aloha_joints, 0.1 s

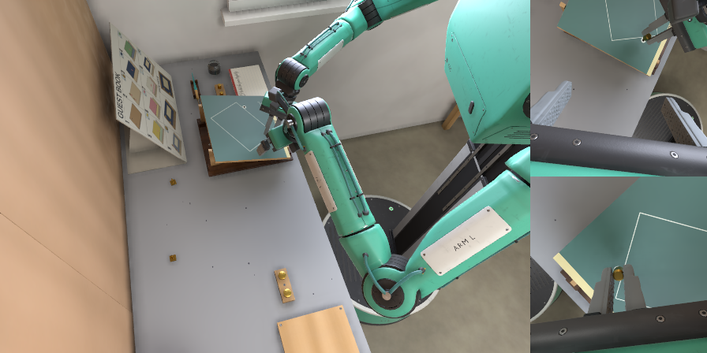R joints 26 38 -54 102 41 -65 -27, 533 -153 104, 27 28 -92, 94 -27 19, 13. L joints 38 23 -55 112 45 -86 5, 515 2 257, 21 -37 -91, -87 -50 1, 110. Torso joints 854. Base. Camera 588 581 1019, -3 -53 -85, -100 0 4
[0.665, 0.403, -0.967, 1.956, 0.783, -1.502, 0.093, 1.00, 0.448, 0.658, -0.941, 1.784, 0.721, -1.134, -0.466, 0.11, 0.854, 0.000, 0.000, 0.000]

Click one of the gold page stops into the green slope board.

[0.665, 0.404, -0.967, 1.956, 0.783, -1.502, 0.093, 1.00, 0.446, 0.657, -0.943, 1.778, 0.720, -1.128, -0.469, 0.00, 0.854, 0.000, 0.000, 0.000]
